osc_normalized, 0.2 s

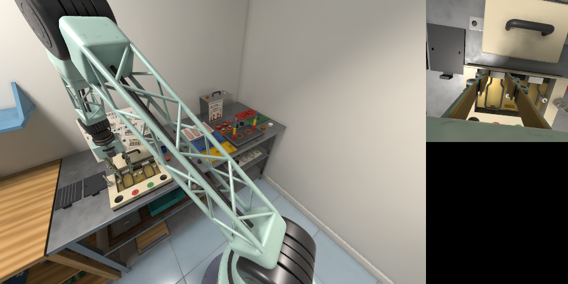R 802 285 57, 0 0 -100, -1 -100 0, 52. Base. Camera 49 161 743, 63 -44 -64, -57 -82 0

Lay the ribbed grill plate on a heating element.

[-0.002, 0.002, 0.087, 0.000, 0.000, 0.007, 0.41, 0.000, 0.000, 0.000]
